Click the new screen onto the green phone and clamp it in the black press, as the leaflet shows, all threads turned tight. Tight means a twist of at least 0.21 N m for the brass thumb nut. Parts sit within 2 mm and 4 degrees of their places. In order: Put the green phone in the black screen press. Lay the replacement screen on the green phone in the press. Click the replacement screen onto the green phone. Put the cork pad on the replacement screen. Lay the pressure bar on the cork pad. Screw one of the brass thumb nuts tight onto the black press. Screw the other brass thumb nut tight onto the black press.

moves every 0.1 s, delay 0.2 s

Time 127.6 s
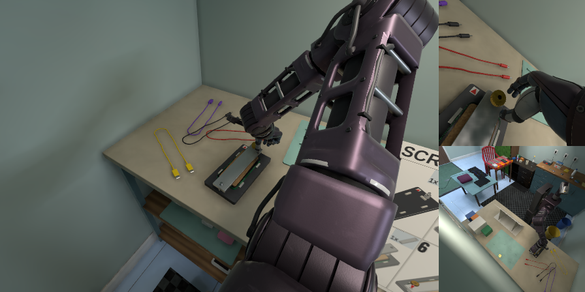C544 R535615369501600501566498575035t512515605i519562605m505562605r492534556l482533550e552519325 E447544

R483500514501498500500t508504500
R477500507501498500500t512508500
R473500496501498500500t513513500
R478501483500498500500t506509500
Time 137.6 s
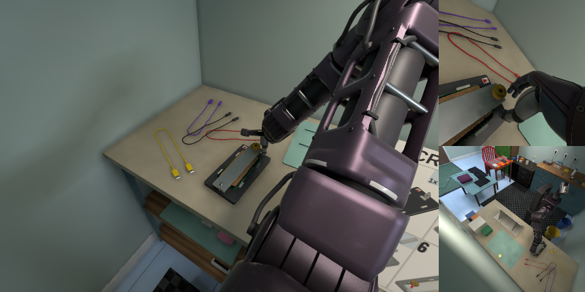C544 R535616368500600501520499598034t513515605i520562605m505561604r492534556l482533550e556515320 E447544

R499500500m500501500
hold
hold
R497501513500499500500
R493501524e486503511
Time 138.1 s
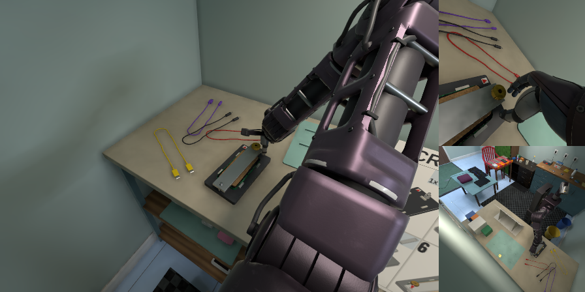C544 R535615368500600502520498598036t513515605i520563605m505564605r492534556l482533550e556515320 E447544

R486501521500498500500
R482501509
R479500504501498500500
R478500504t509504500
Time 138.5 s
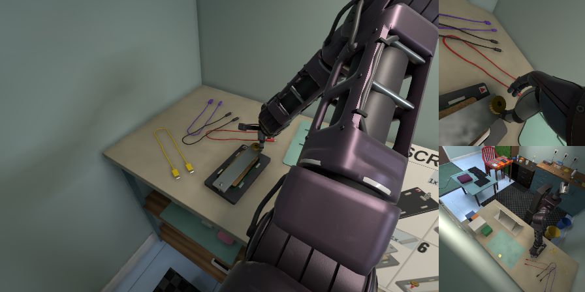C544 R533616374501600501518499598038t510513605i520563605m505564605r492534556l482533550e552516323 E447544

R476500495500498500500t512508500
R479500482t513514500
R489501474500498500500t505509499
R500500475t499501500
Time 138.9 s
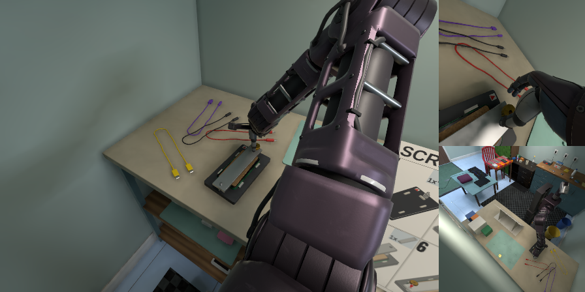C544 R526616375501600502516498599042t511509605i520563605m505564605r492534556l482533550e549517325 E447544

R512501484500498500500
R519501492t497498501e508493491
R526501494499499500500m498495499e509493490
R527501494500499500500t499499500m497490499e510494490
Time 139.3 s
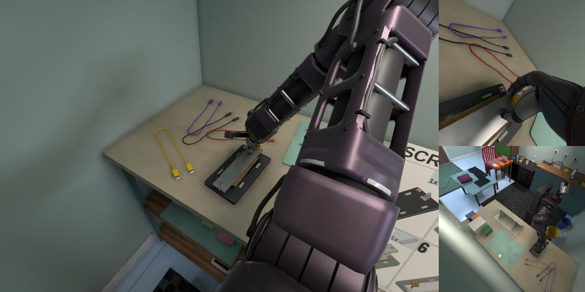C544 R524616366500600502513498599037t514517604i520563605m507568606r492534556l482533550e553516323 E447544

R524501500500499500500m498488498
R517501510500499500500i497491500
R505500522i498491500m500499500
R494501528500499499500i500498500m500502501
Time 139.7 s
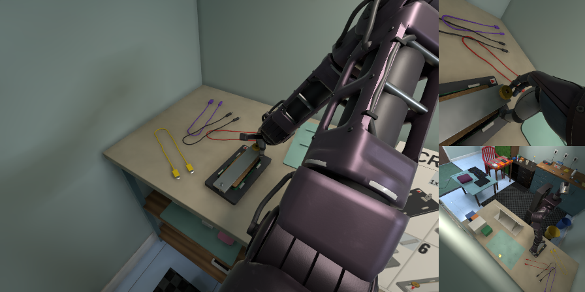C544 R533616366500600502511498599039t513515604i521570605m505563605r492534556l482533550e556515320 E447544

R485501520500498499500
R481501507500498500500
R479500502500498500500i500501500
R477500502500498500500t509505501
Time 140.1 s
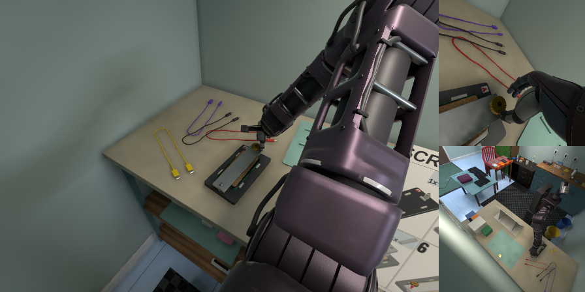C544 R533616374501600501509499600038t509512604i520562605m505562605r492534556l482533550e553516323 E447544

R477500493501498500500t513508501e493498502
R479499481t516513501e499497498
R491500474500499500500t507511500e505496494
R502500476500498501500t499502500e510496492
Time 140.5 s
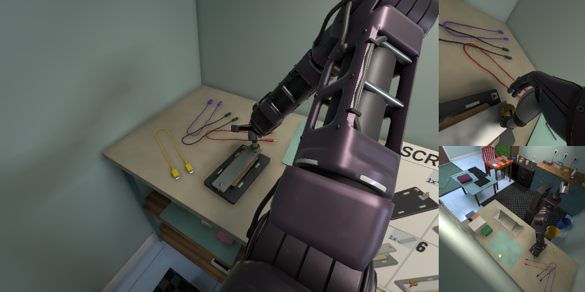C544 R525616374501600501506499600042t510509605i520563605m505563606r492534556l482533550e550516325 E447544

R513501485t497498500
R519501495500498500500t496497500
R517502506m499496499
R511503512501500499500m498492498
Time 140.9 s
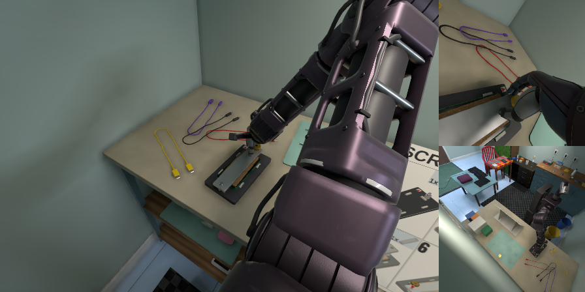C544 R525615366500600502503498600036t515517605i520563605m506567606r492534556l482533550e553515322 E447544

R503502511m499492498
R500501506m500498499
hold
Rm500502501
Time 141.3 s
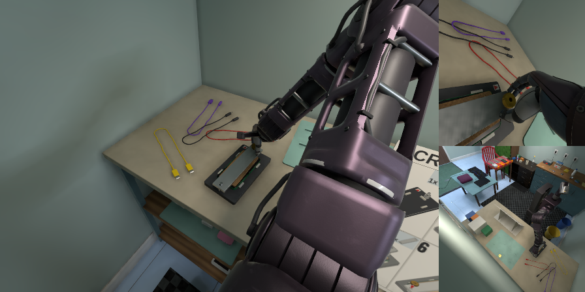C544 R529616370501600503502497600035t513515605i520564605m505563605r492534556l482533550e554516322 E447544

hold
Rt500511500i500488500m500489501
R499501499501500501500t501508499i500496499m500496499r500500499
Rt500504500i500496500m500496500r501500500
Rt500505499i500497499m500497499r500500499
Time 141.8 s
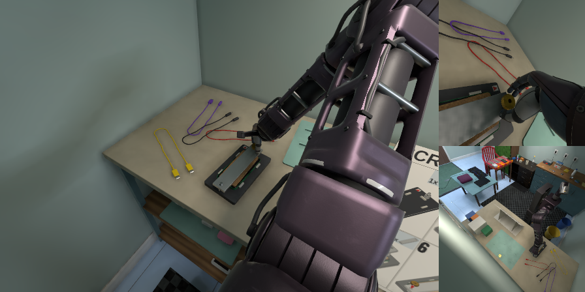C544 R529616370501600503503497600033t512517605i520562606m505562606r492534556l482533550e554516322 E447544

Rt502517495i499490498m500490497r500500498l500501499
Rt503529489i498485495m500485494l501500498
Rt504532486i498484494m499485493r500500497
R499500500i498484495l501500498
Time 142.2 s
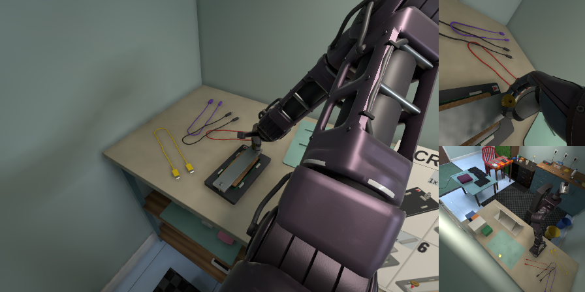C544 R529616370500600504503496600023t512521604i520556605m505556605r492534555l482533550e555517322 E447544

R499500500500504500500r500500498l500500498
R500500500500511500500m500485494r500500498l500500498
R500500500500517499500r500500498l500500498
R500500500500519499500
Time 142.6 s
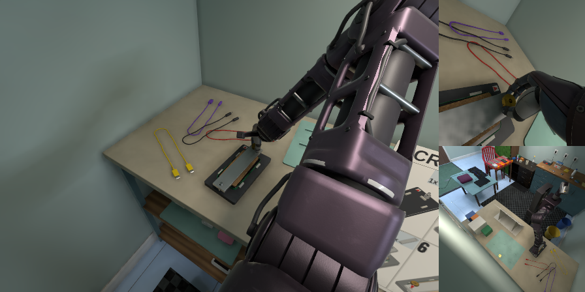C544 R529616370500600504506496600020t511523604i521554605m504555605r492534552l482533547e555517322 E447544

R500500500500519500500t508531487m500485493r500500498l500501498e487499507
R499500500500519500500
R499500500500519500500
R500500500500519500500t509530487i497486495m500486494r500501499l500501499
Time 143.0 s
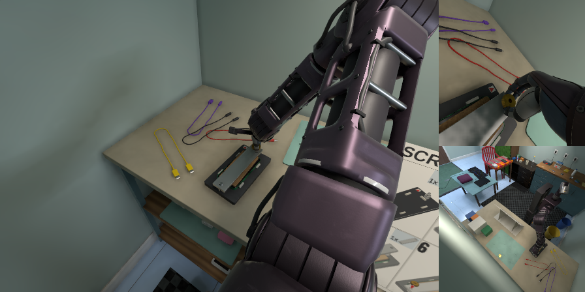C544 R529616370501600503529497596019t508523604i521554605m504555605r492534549l482533545e551517324 E447544

R500500499500518500500
R500500499500518500500t511529488i497487495m500486494l500501499e492503505
R500501499500519500500
R500500499500519500500t511528489r499501499
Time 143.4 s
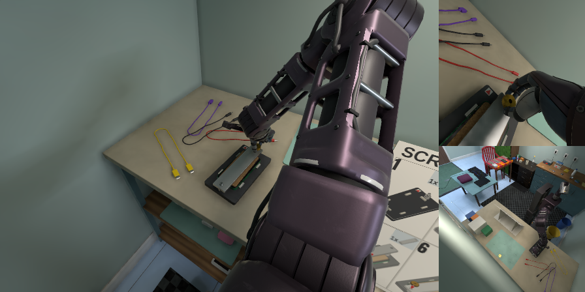C544 R529616370502600503552497585019t508523604i521553605m504555605r492534548l482535544e548518326 E447544

R500500499500519500500t512528489
R500501499500519500500m500486494e492504506
R500500499500519500500r500501499
R500500499500519500500t513528489
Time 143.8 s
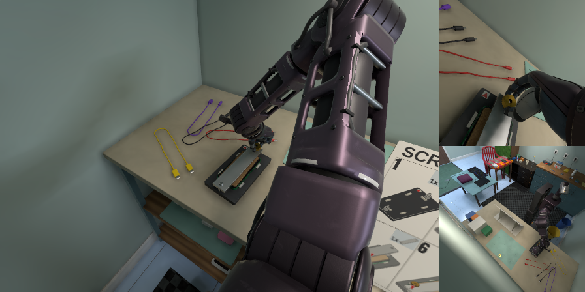C544 R529616370502600502571497570019t508523604i521553605m505555605r491535547l482535543e546520328 E447544

R500501499500515500500
R500501499500509500500
Rt514528489
hold
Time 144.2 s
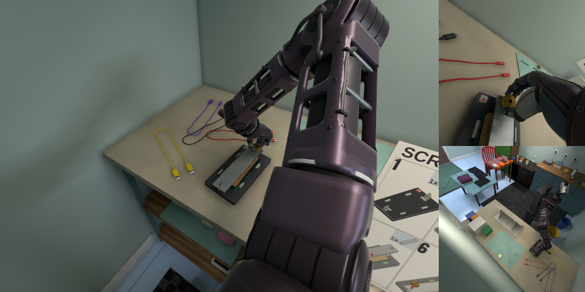C544 R529616370503600502585497553019t508523604i521553605m505556605r491536547l482535543e543522331 E447544

Rt515528488
Rt512521493i497490497m499489496
Rt504507499i499497499m500496499
Rt500499500i500501500m500501500
Rt500497500i500503500m500503500
Rt501495500i500505500m500505500
R499500499t503491500i500510500m500510500r500499504l500499501
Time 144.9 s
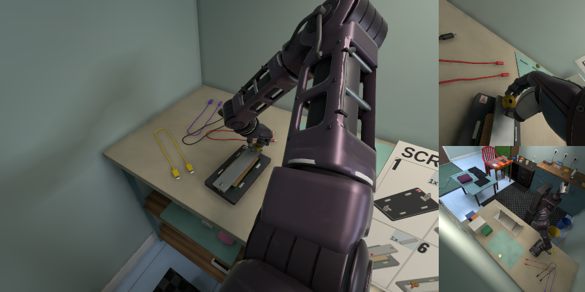C544 R529616370503600502585497552021t508522604i522554605m505557606r491536547l482535543e543522331 E447544

R499500499t504492500i499510500m500506499r500499503l500498505
Rt503496500i498506500r500498506l500499504
Rt502500500r500500503
Rr500500503l500500501
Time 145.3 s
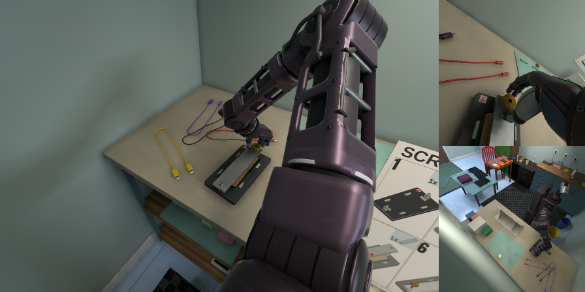C544 R529616370503600502586497552037t510514604i522563605m505565606r492535549l482534544e543522331 E447544

Rr500500502l500500501
hold
Rt501500500r500500502l501500501
Rl501500501
Rr500500501
Rl500500501
R502494499t500498500i500502500m500502500
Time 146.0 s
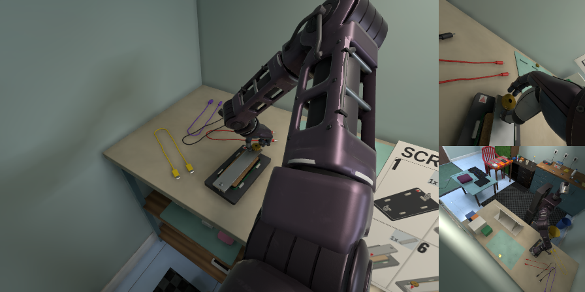C544 R529616370503600502586497552038t513514604i520565605m505565605r492534555l482533549e543522331 E447544

R506483499
R519479499502499502500
R538486499503498503500e520478477
R555494498504498504500e524481475
R561497498504497504500e523484475
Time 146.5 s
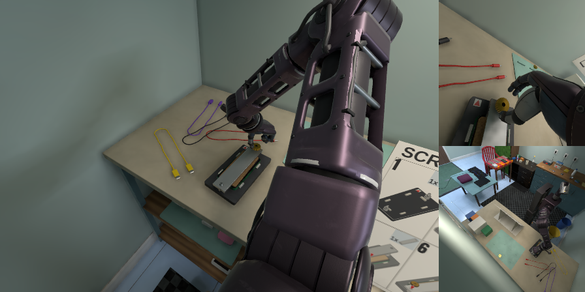C544 R532611370502600503585497552042t512512604i520567605m505567605r492534555l482533549e545518328 E447544

R561497498504497504500e522487477
R561498498504497504500
R561498499504498504500
R562498500503497504500
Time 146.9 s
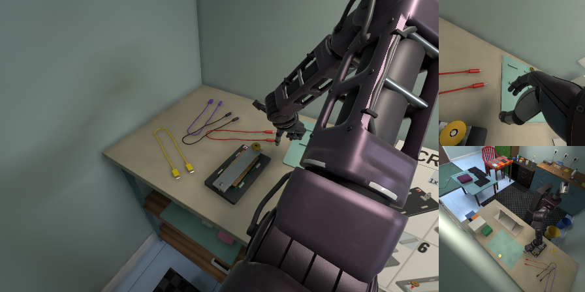C544 R554609370495600508583500555042t512512604i520567605m505567605r492534555l482533549e554511318 E447544

R561496503503497503500
R559494507502496501500
R558493512501495499500
R556492517499495498500
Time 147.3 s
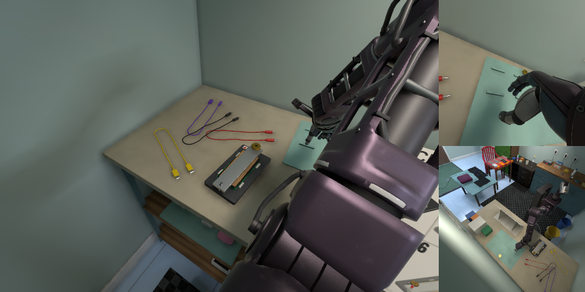C544 R578608371489599512581502559042t512512604i520567605m505567605r492534555l482533549e562511312 E447544

R553489523499494496500e469521540
R550486529498493494500e471533542
R547485532497492492500
R548485533496492492500
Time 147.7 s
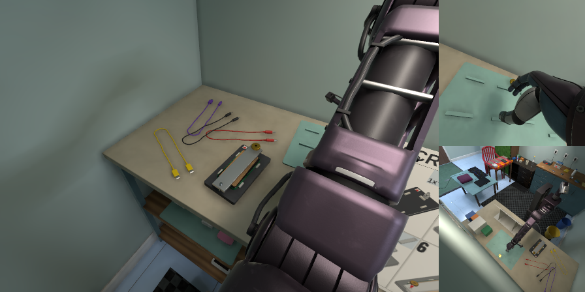C544 R600605377490599510576501564042t512512604i520567605m505567605r492534555l482533549e556516320 E447544

R542487530496493493500
R534490525497495494500
R522494517499497495500
hold
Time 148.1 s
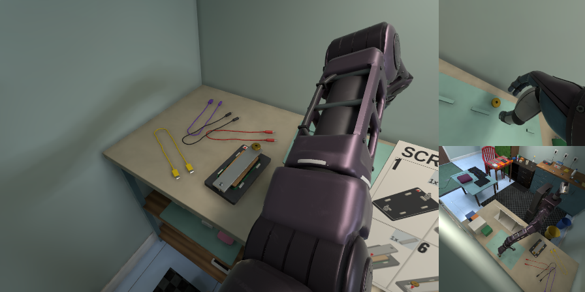C544 R618599389498600504569498572042t512512604i520567605m505567605r492534555l482533549e555534330 E447544

R502500502
hold
hold
R500502499500500500500
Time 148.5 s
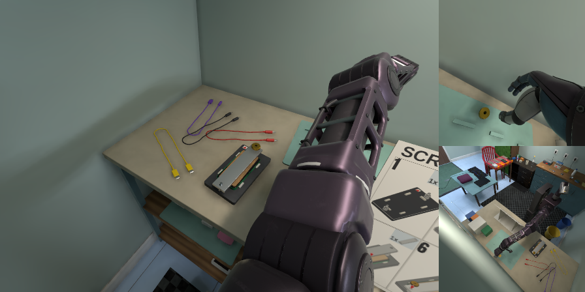C544 R624597394502600503567497575042t512512604i520567605m505567605r492534555l482533549e561544329 E447544

R499505499e500505500
R499512499e500512500
R499521499e500519500
R499527499e501524500
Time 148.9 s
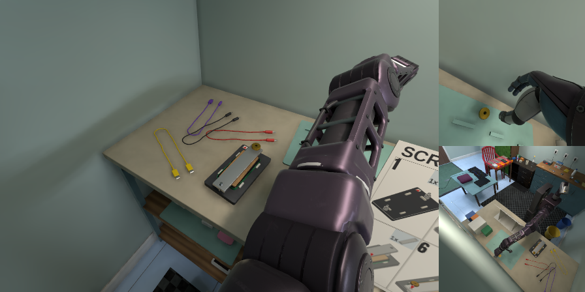C544 R625597394502600503567497574042t512512604i520567605m505567605r492534555l482533549e561545329 E447544

R499525499e500523500
R499523499e500522500
R499520499e500521500
R499520499e501521499
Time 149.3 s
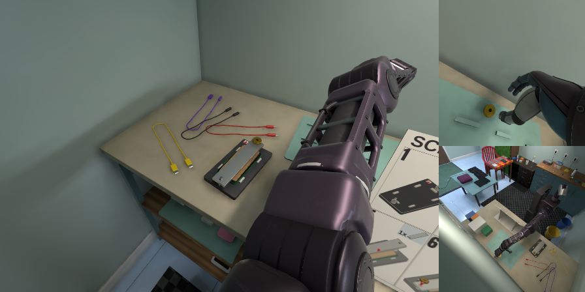C544 R625599394502600503567497574042t512512604i520567605m505567605r492534555l482533549e561545329 E447544

R499521500e501522499
R499519500e500521499
R499512499e499516500
hold
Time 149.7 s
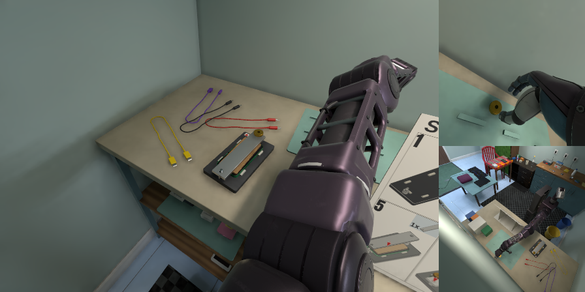C544 R625599394502600503567496574042t512512604i520567605m505567605r492534555l482533549e561545329 E447544

hold
hold
R499502499
hold
